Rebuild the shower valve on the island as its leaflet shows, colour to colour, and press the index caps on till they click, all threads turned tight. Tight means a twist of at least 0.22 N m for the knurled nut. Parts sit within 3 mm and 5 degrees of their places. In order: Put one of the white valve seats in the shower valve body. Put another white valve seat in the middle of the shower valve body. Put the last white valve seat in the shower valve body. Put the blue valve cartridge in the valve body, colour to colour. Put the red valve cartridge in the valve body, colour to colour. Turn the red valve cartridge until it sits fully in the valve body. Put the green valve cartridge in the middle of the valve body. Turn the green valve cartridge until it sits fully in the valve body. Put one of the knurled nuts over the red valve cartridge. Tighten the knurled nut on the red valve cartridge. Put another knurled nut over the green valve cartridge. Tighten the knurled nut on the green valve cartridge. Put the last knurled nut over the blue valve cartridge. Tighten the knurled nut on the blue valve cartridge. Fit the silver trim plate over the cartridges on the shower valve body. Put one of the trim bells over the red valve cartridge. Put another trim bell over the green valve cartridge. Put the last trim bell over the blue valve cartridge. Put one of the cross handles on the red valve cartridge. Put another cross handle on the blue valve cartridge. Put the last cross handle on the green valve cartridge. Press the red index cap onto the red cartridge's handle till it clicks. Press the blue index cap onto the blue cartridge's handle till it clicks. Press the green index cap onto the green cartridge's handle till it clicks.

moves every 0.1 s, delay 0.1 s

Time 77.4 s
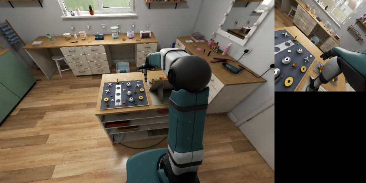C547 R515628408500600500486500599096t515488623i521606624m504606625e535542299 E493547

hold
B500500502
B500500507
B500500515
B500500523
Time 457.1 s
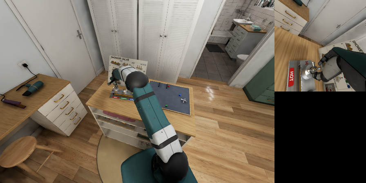C545 R449659426508599506443499582018t515523625i515570625m507543569e501571334 E484546

R554481495499508501500t500501500m499501504
R564500494499510501500m500500502
R568510494499511501500m500500502
R570511493499512500500
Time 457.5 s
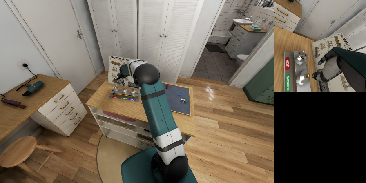C545 R473653423507600505455499589018t515524625i515570625m506543573e513559329 E484546

R570511492499513500500
R570511492499513501500
R569511493499513500500
R569510493499514500500
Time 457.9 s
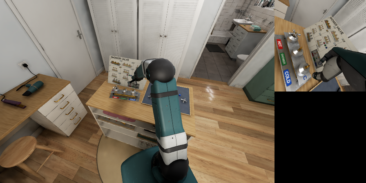C545 R503657419506600503473499596018t515524625i515570625m506543574e524554326 E484546

R570511492499515500500
R569511492499515500500
R568511492500515500500
R567511492500515500500
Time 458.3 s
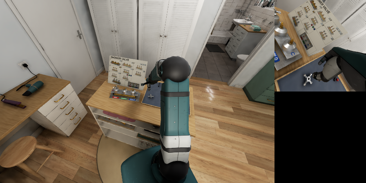C545 R537662414504600501497499600018t515524625i515570625m506543574e535552325 E484546

R567510492500515500500
R567510493499515500500
R567511493499516500500
R566511493500516500500
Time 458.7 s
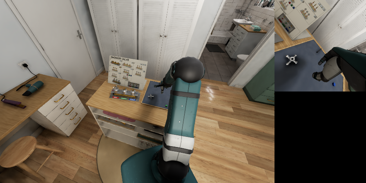C545 R563665410503600500517500599018t515524625i515570625m506543574e547554325 E484546

R565510493500515500500
R564510493500515499500
R564510494500514499500
R560510494500514500500
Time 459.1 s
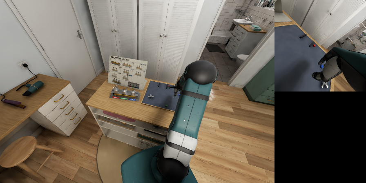C545 R593669406501600500538500592018t515524625i515570625m506543574e559558325 E484546

R547509497500511500500
R532507499500508499500
R515504502
hold
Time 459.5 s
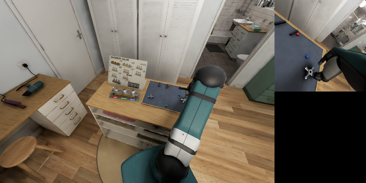C545 R613672402500600500551500586018t515524625i515570625m506543574e566562325 E484546

hold
hold
hold
hold
hold
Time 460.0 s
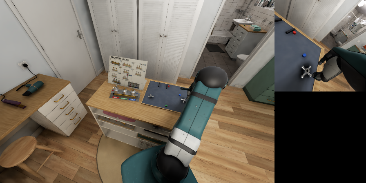C545 R614672402501600500551499586018t515524625i515570625m506543574e567562325 E484546

R491503507499496496500
R489505507498491492500
R487508508497486488500
R487510508496482485500
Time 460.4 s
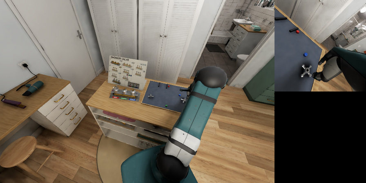C545 R613674403514599499535496594018t515524625i515570625m506543574e566562326 E484546

R486511508496480483500
R485512507496479482500
R485512507496479481500
R485513507496480481500
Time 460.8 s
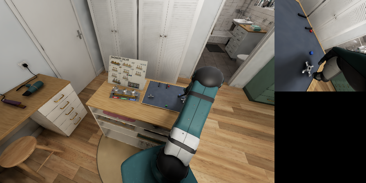C545 R611678403540591503502496600018t515524625i515570625m506543574e565564328 E484546

R487516506496484484500
R488520506497488487500
R489521506499493492500
R491519506
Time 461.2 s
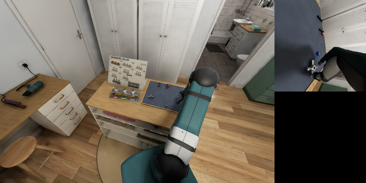C545 R610685403553584508486500599018t515524625i515570625m506543574e565568331 E484546

R492511506
hold
hold
Rt500507500i500495500
hold
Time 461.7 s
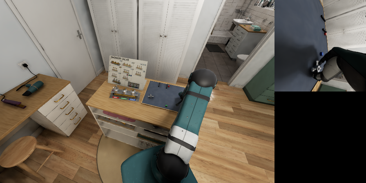C545 R610687404553584508486500599016t515525625i515569625m506543574e566570333 E484546

Ri500495500
Rt500500499i500495500
Rt500503499i500498499
Rt501507498i501495498m500500498
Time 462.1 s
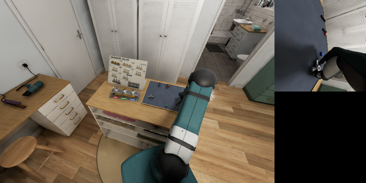C545 R610687404553584508486500599011t515529624i515565625m506543574e566570333 E484546

R493502505499502501500m500500497
R494501506499508507500i500496499m500500497
R495500507499514514500m500500497
R496500507499517517500t500505499m500500497
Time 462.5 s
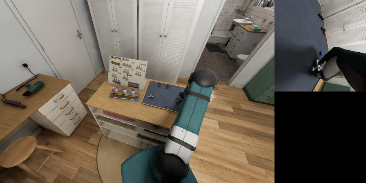C545 R610687404540592500500500600009t515530624i515566625m506543570e566570332 E484546

R496500507500519516500i501495499m500500497
R495500506502520515500
R495501506503520514500m500501498
R496501506504520514500
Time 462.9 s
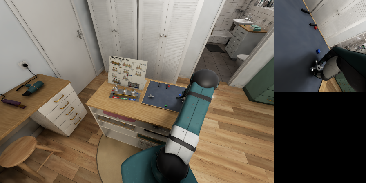C545 R611687404519598496525499597009t515530624i516565625m506544567e568570332 E484546

R496501505505521513500
R495501505506521512500
R494499505506519511500
R493488505503512506500
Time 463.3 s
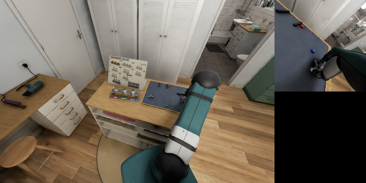C545 R611687404498600502553499585010t515530624i516565625m506544567e569570331 E484546

R488476506500503501500
R468471509499494498500
R447472513498488496500
R433480515498484495500
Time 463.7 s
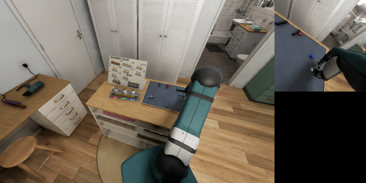C545 R601675405499600502547499588010t515530624i516565625m506544567e562561327 E484546

R426487515498482495500
R423490515498481495500
R422490515498480495500
R422490515499480495500
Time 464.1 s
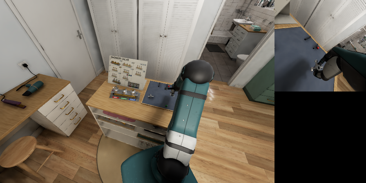C545 R572669409506600501520498598010t515530624i516565625m506544567e549555326 E484546

R422491514500480495500
R422491513500480495500
R422490513500480495500
R422490512500480495500
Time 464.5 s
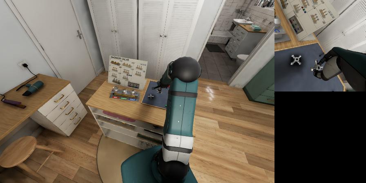C545 R539663414514599504486498599010t515530624i516565625m506544567e537553325 E484546

R423491511500480495500
R424490511500481495500
R424490511501481495500
R426491511501481496500
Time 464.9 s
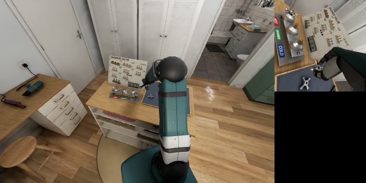C545 R513659417519598509461499592010t515530624i516565625m506544567e526553325 E484546

R430492510501482496500
R443493508502486497500
R459495506502490498500
R477498503
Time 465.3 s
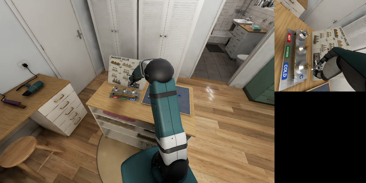C545 R490655420521596515442500582010t515530624i516565625m506544567e517556326 E484546

hold
hold
R498501502
hold
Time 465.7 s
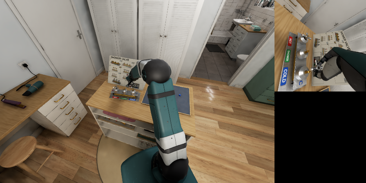C545 R488655420521596516441499581010t515530624i516565625m506544567e516556326 E484546

hold
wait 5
R499501501
hold
R499501501
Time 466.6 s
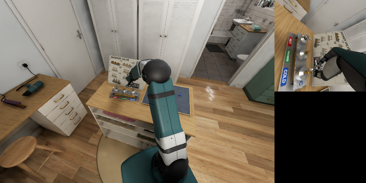C545 R487655420521597516441499581010t515530624i516565625m506544567e516556326 E484546

hold
R499502502t502505499
hold
hold
hold
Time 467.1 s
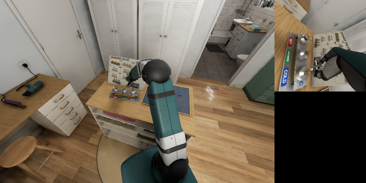C545 R487655420521597516441499581010t516530624i516565625m506544567e516556326 E484546

hold
hold
R504508500499500499500
R507515499t499504499
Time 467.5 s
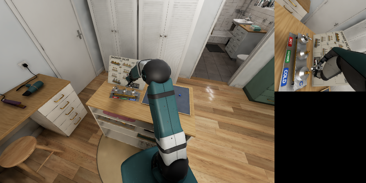C545 R488656419521596516441500581010t516530624i516565625m506544567e516556326 E484546

R506516500500500499500
R503513501
R501511502
R500510502
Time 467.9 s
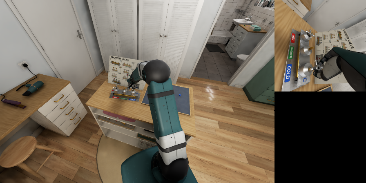C545 R490663419522596516441500581010t515530624i516565625m506544567e516558328 E484546

R499509502
R499510502500499499500
R499511502501499499500
R499510502501499499500
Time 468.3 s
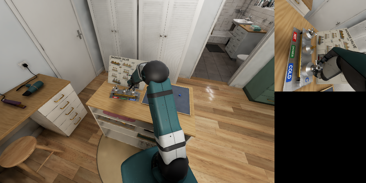C545 R490666419522596517440500580010t515530624i516565625m506544567e516559330 E484546

R500506502
R500503502
hold
hold
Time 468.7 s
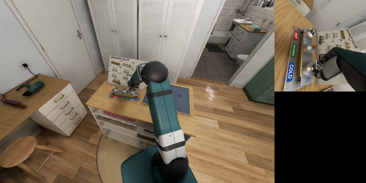C545 R490667419523596517440500580010t515530624i516565625m506544567e516560330 E484546

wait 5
R499502502t500502500i500497500
R499503502t500499500i500499500
Rt500498500i500502500
R500499502t500496500i500504500
R501488502
R505479501499502501500t500496500i500502500m500500502
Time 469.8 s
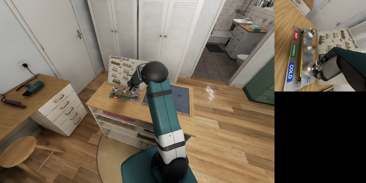C546 R490666419523596517440500580014t515527625i516568625m506544567e516559329 E484546

R523484500498510504500m500499503
R543496500497519508500m500499505
R555509500496524510500m500500505
R559519499496525510500m500499503
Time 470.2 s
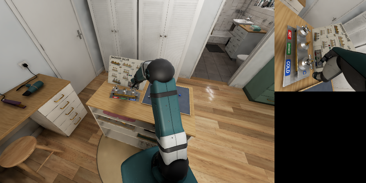C545 R503661418517598510457498590017t515524624i516569625m506543571e523555327 E484546

R559523498496525510500m500500502
R556521498497524509500i499500500m500500502
R545517499498520507500
R531513500499514505500
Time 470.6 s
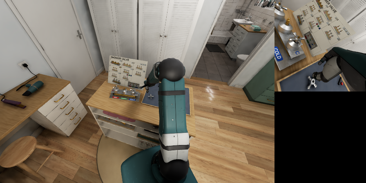C545 R529670416502600500495500600018t515524624i515570625m506543574e532557330 E484546

R515508501500507502500
hold
hold
hold
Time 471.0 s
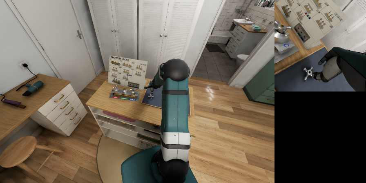C545 R534672416500600500501500600018t515524624i515570625m506543574e534558331 E484546

hold
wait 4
R494501502
R493502502
hold
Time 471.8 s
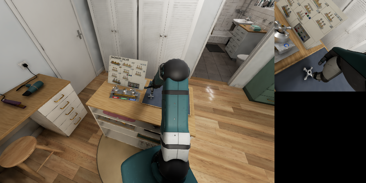C545 R533672416500600500501500600018t515524624i515570625m506543574e534558331 E484546

hold
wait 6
R495503501500496497500
R494505501502491493500
R494508501504486489500
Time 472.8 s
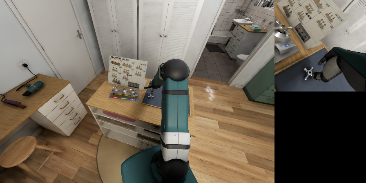C545 R533673416505600502494498600018t515524624i515570625m506543574e534558331 E484546

R494510500505482486500
R493511500505480484500
R493512500505479483500
R493512500506479482500
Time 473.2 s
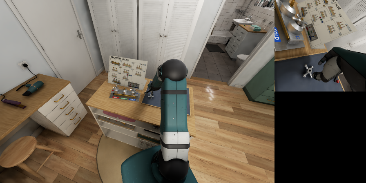C545 R533676416523597512468495595018t515524624i515570625m506543574e532560333 E484546

R494513499506480482500
R495516500505484485500
R495520500503488488500
R495521501502493493500
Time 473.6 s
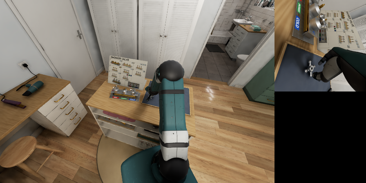C545 R533683416541586530441500581018t515524624i515570625m506543574e531563336 E484546

R496519501
R496511502
R496505502
hold
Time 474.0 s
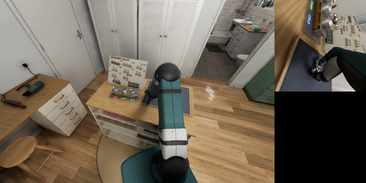C545 R532687416542585532440500580018t515524624i515570625m506543574e531566338 E484546

hold
Rt500505500i500495500
hold
Rt500505500i500494500
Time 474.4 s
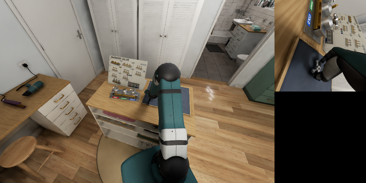C545 R532687416542585531440500580013t515527625i515566626m506543574e531567338 E484546

Rt500505500i501494500
Rt500501500i500498500
Rt500505498i501495498m500500498
R497502502499501501500i501495498m500500497
R498501503496507506500t501507498i501493498m500500497
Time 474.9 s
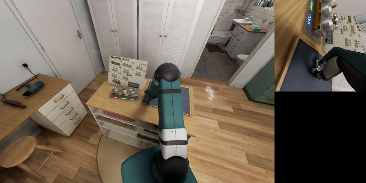C545 R532687416542585531440500580010t515528624i515564625m506543573e531567338 E484546

R498500504493513512500m500500497
R498500504492517514500m500500497
R499500504492518514500m500500497
R499500504494518514500
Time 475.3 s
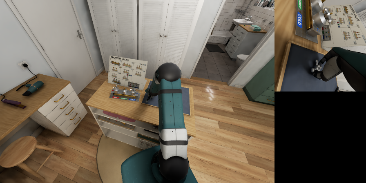C545 R533687416529595512460500592010t515529624i515564625m507544569e532566338 E484546

R499501503495519514500m500500497
R499502503496519513500
R499502503497519513500
R499501502499519513500
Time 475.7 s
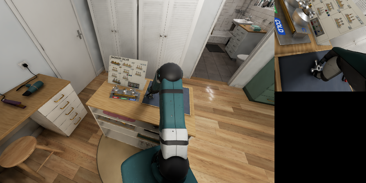C545 R533687416509600501488500599010t515529624i515564625m507544566e534567338 E484546

R499502501500519513500
R499502501501520513500
R499502502501520513500
R499502501503519513500
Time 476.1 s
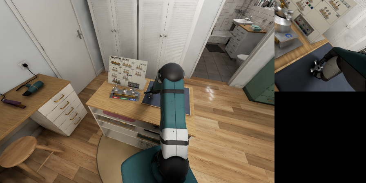C545 R533687416491600501514500599010t515529624i515564625m507544566e535566338 E484546

R498500500503518512500
R497488501502511507500
R495474502501503502500
R489457503500498499500
